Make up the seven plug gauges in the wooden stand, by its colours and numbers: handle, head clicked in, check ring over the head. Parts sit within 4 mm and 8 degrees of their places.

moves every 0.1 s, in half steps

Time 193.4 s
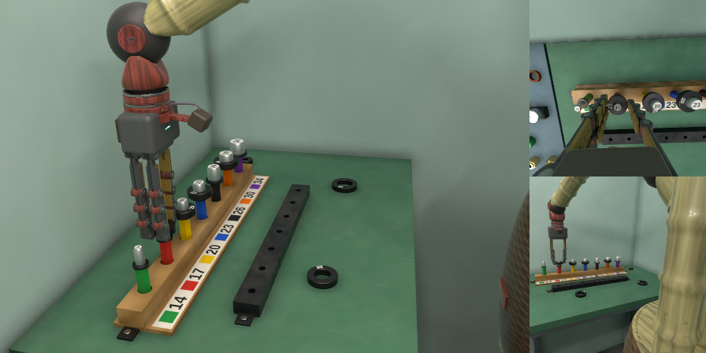C524 R458590416500600500525500597039e555479417

hold
hold
hold
R503498501500500500510
R503498501500500500508
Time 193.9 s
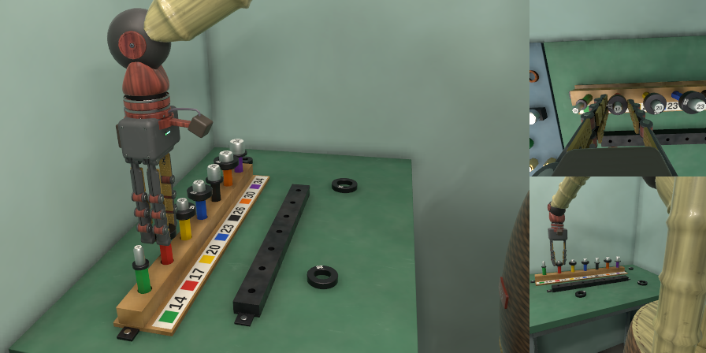C524 R458591416500600500525500597039e554479417

hold
hold
hold
hold
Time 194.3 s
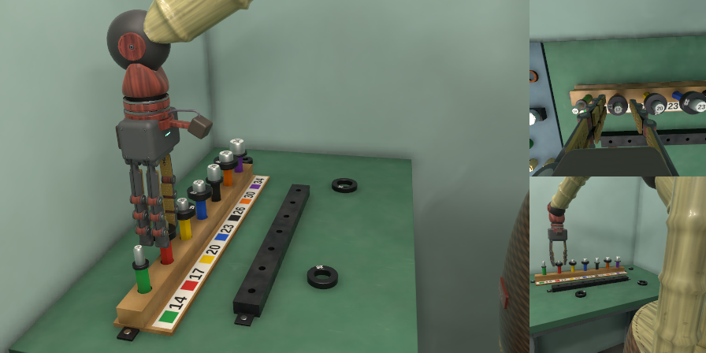C524 R457592416500600500525500597048e554480417

hold
hold
R512466500
R525442500500500500516
R559452499
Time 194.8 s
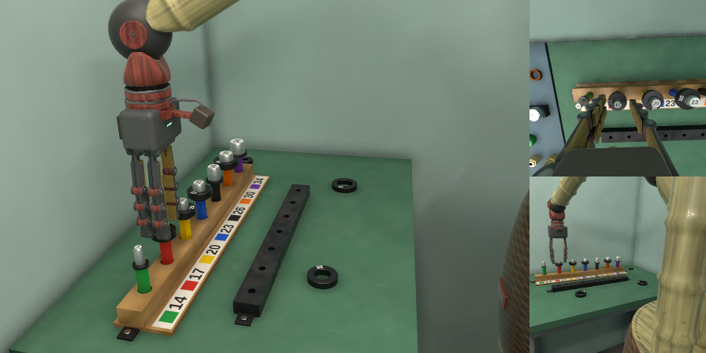C524 R459586415500600500525500597048e557475417

R595492497
R610518495
R610524495
R610528495
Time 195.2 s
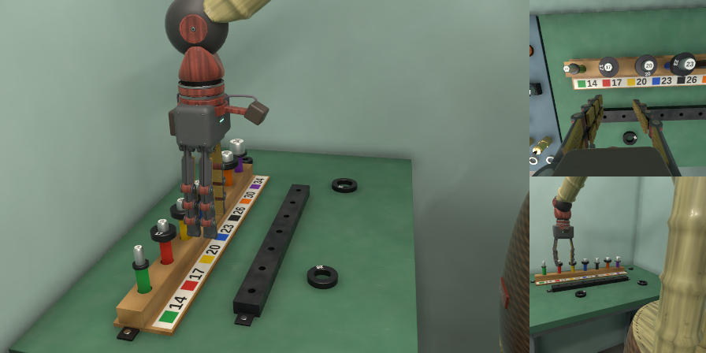C524 R480588414499600500525500597064e570464417

R610530495
R610528495
R610528495
R610530495
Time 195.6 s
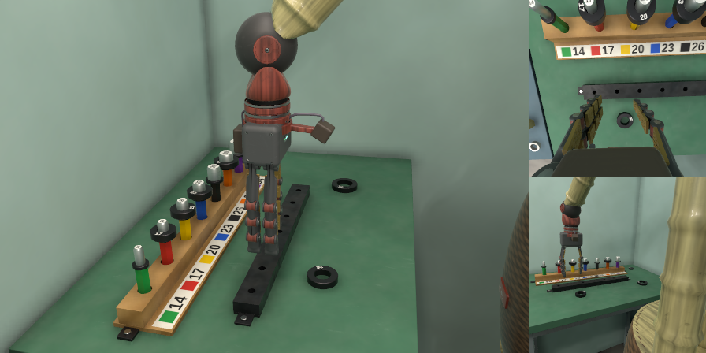C524 R502594413499600500525500597064e582456416

R605532495
R581534498
R552534498
R523524501
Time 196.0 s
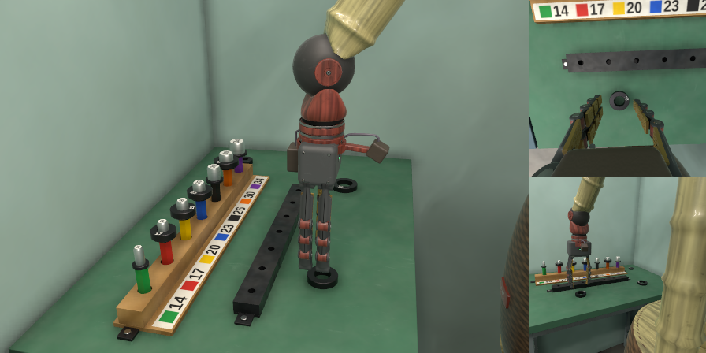C524 R519602412500600500525500597064e588454416

R507508501
hold
R504496502
hold
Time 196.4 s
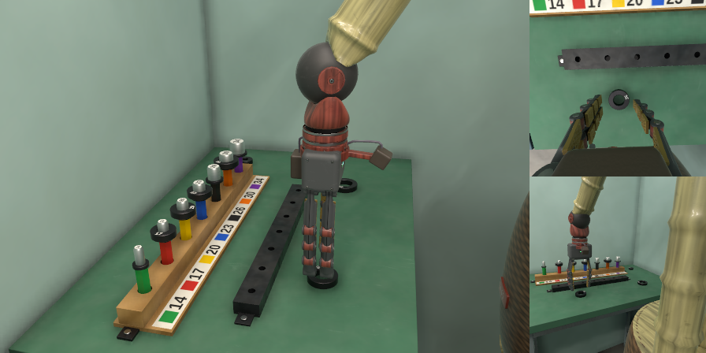C524 R520604412500600500525500597064e588455416

hold
R504516502
R506532506498502501479
R506540506
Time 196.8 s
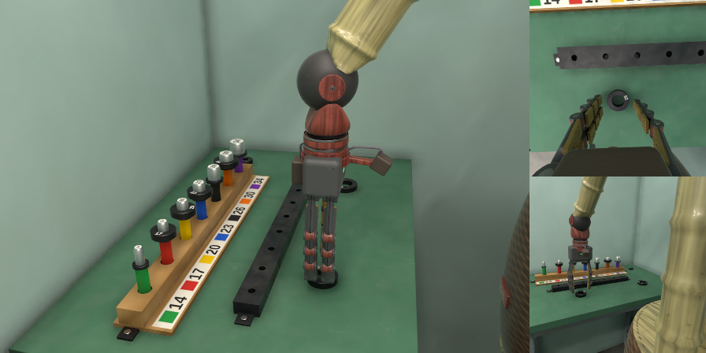C524 R520607413500600500525500597064e586456416

R502532503
R503520501
hold
hold
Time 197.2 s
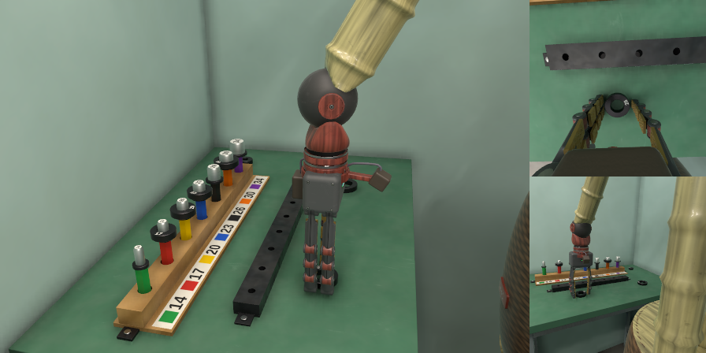C524 R520612413500600500526500597053e583459416

hold
hold
hold
R492468514500500500493
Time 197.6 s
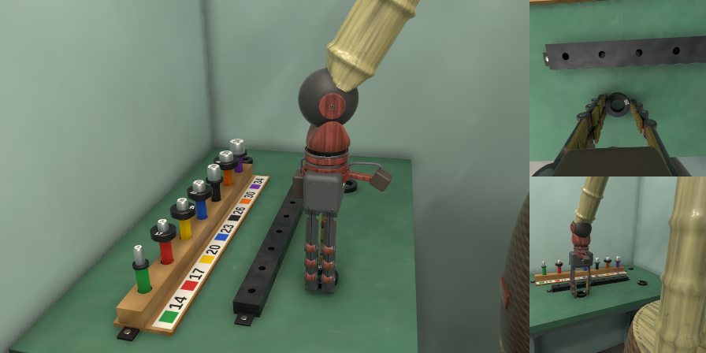C524 R520612413500600500526500597049e583459416

R478442531500500500504
R457432554
R445444573
R433452581
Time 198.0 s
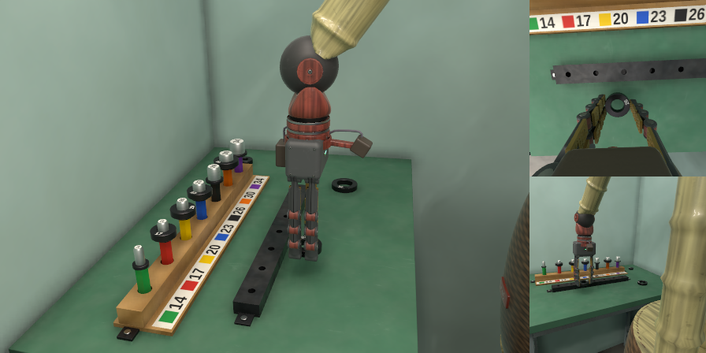C524 R513601423500600499525501597048e584456421

R432452582
R434454583
R436454582
R436454582
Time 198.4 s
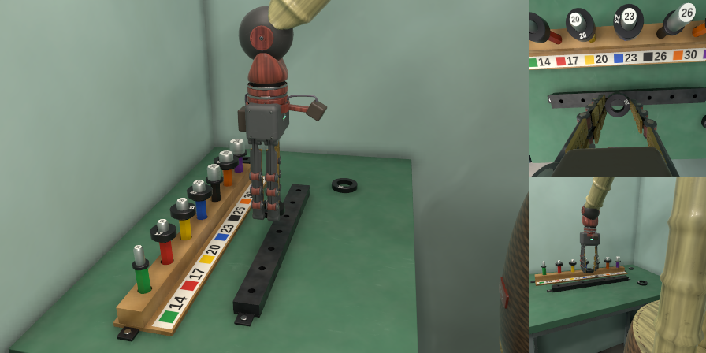C524 R498593440500600499525501597048e580458428

R434454583
R434454583
R434454583
R436456582
